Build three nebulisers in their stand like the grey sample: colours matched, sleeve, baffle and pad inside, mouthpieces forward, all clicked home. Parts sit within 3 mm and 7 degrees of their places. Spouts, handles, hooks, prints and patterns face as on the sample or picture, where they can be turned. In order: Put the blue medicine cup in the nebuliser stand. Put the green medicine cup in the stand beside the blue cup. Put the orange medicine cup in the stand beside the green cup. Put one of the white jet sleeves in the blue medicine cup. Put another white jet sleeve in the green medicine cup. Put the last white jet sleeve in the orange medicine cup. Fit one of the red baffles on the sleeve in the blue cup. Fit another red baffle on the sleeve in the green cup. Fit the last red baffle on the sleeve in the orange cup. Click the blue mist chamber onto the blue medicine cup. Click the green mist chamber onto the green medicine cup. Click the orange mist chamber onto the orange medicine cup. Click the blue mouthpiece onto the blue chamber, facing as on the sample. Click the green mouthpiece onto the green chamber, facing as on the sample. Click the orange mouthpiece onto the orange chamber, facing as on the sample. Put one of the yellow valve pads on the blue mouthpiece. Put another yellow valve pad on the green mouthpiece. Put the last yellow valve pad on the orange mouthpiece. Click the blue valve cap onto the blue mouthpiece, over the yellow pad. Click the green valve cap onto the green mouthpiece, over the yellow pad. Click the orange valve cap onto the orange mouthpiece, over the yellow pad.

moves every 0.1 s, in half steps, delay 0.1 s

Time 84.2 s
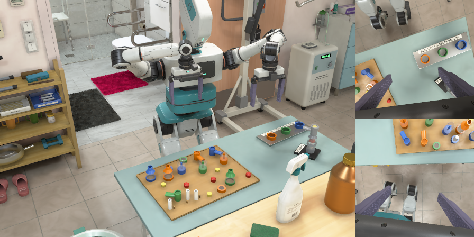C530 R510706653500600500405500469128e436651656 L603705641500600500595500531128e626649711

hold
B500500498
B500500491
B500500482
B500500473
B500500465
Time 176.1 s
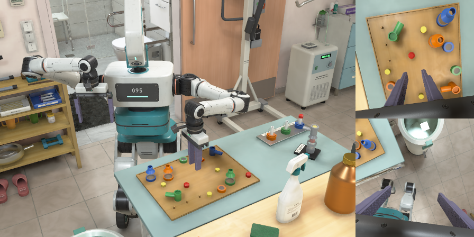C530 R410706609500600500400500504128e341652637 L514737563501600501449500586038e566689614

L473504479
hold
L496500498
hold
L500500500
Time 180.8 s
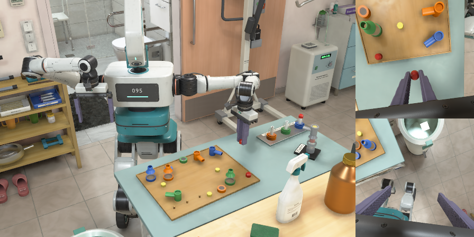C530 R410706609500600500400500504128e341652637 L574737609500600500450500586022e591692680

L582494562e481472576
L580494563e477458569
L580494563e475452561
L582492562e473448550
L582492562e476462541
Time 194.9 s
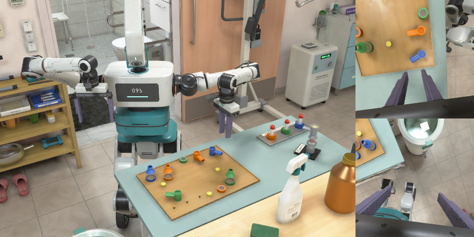C530 R410706609500600500400500504128e341652637 L551730612500600501450500586036e590679676

L440504469e495588390
L446504470e486548410
L448504474e483518428
L438502468e477508422
L420504459500500500500e461506401
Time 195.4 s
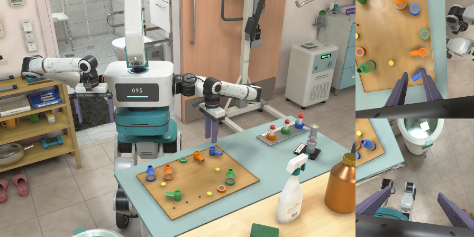C530 R410706609500600500400500504128e341652637 L535731604500600500449500586036e588697649

L406506453e451500396
L401506451e449482407
L403506450e445466416
Re500500500 L403506450e440460427
L403506450e438454435
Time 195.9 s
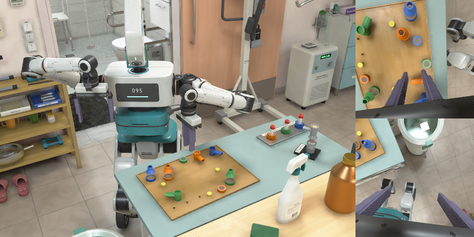C530 R410706609500600500400500504128e341652637 L508733591501600501449500586036e574693622

L403504450e433446443
L403504450e425458445
L401506449e416478446
L408506452
L420504459
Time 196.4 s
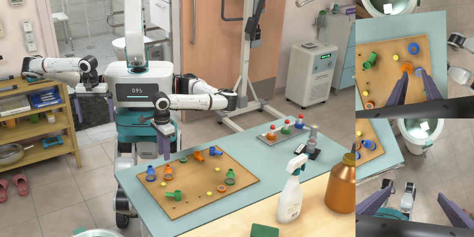C530 R410706609500600500400500504128e341652637 L482734578501600501449500586036e552682605

L438504468
L458504479
L478502488
L492500495
hold
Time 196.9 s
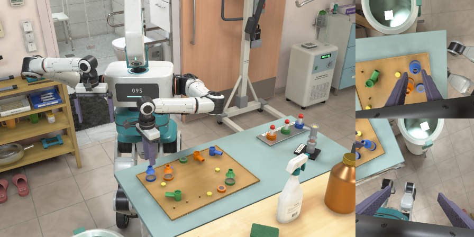C530 R410706609500600500400500504128e341652637 L469735571500600501449500586036e538681598

L500500500
hold
L500508500
L500520500
L500532500
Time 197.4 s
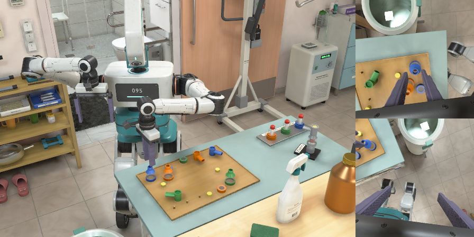C530 R410706609500600500400500504128e341652637 L469736571500600500449500586036e538682598

L500538500
L499534503
L498524501
L500512500
hold
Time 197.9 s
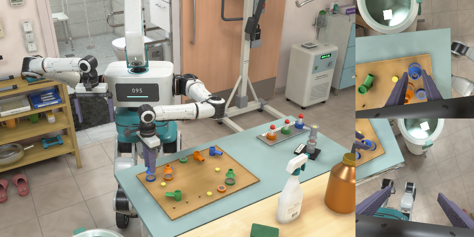C530 R410706609500600500400500504128e341652637 L469745572500600500449500586036e539686598

hold
L500500500500500500477
hold
hold
hold
hold
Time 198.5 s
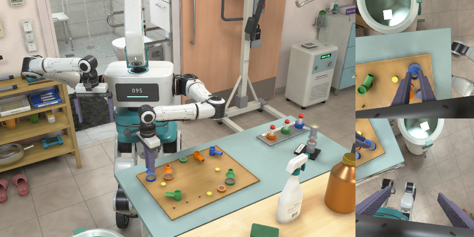C530 R410706609500600500400500504128e341652637 L469745572500600500449500586020e539686598

hold
L500480500
L500458500500500500490
L504430502
L510410505e502442511
L537418521e532438525
